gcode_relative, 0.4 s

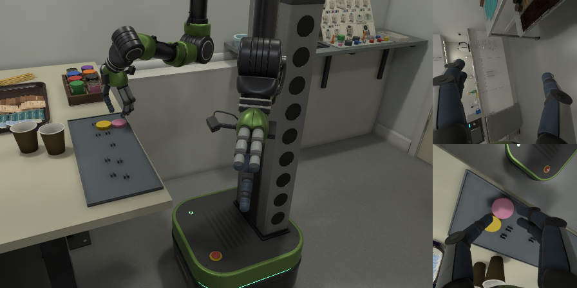R 416 -83 813, -1 0 -100, -60 80 0, 40, tips 0 -30 146, 12 28 146, -12 28 147. L 323 599 952, 48 75 -46, -25 -38 -89, 126, tips 0 75 145, 12 -74 147, -12 -74 147. Base. Camera 573 1020 1306, -36 -79 -50, -91 41 3

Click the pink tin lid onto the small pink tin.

T1 G91 G1 X0.7 Y-2.3 Z-4.7
